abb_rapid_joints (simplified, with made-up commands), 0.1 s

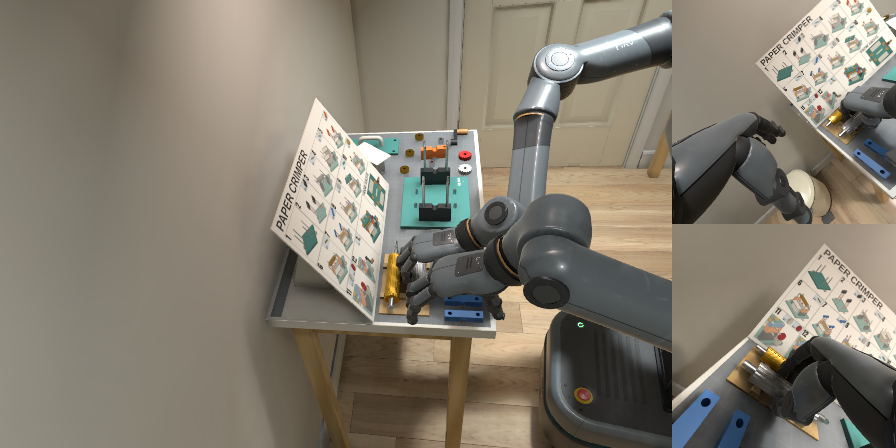R joints 91 1 -101 74 35 -68 108, 570 254 827, 27 4 -96, 95 14 27, 27, tips 17 24 124, 25 67 125, 6 68 125, -14 68 121. L joints -25 87 38 105 -92 67 -172, 479 427 997, 0 0 -100, -100 -1 0, 96, tips 17 13 122, 29 -106 123, 6 -107 125, -18 -107 121. Torso joints 567. Base. Camera 443 868 1609, 31 -65 -69, -94 -30 -14
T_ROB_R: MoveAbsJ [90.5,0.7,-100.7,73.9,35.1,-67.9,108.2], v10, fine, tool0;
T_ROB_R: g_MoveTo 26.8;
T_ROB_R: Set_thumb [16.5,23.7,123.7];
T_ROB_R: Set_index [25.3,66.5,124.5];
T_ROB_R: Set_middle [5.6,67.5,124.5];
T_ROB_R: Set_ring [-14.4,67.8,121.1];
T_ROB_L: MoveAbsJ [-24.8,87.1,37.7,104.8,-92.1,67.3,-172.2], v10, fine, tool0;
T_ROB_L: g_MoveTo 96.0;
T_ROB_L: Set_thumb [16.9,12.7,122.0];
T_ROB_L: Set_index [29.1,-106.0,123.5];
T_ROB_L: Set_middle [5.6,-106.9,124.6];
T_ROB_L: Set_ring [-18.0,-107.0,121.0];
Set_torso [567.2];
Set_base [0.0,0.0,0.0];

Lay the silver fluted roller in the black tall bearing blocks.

T_ROB_R: MoveAbsJ [93.3,3.8,-98.5,78.4,36.7,-69.9,107.3], v200, fine, tool0;
T_ROB_R: g_MoveTo 9.8;
T_ROB_R: Set_thumb [18.5,44.2,118.5];
T_ROB_R: Set_index [24.3,55.0,121.5];
T_ROB_R: Set_middle [5.6,62.0,122.9];
T_ROB_R: Set_ring [-14.4,64.9,120.5];
T_ROB_L: MoveAbsJ [-24.9,87.0,37.9,104.9,-92.1,67.4,-172.1], v10, fine, tool0;
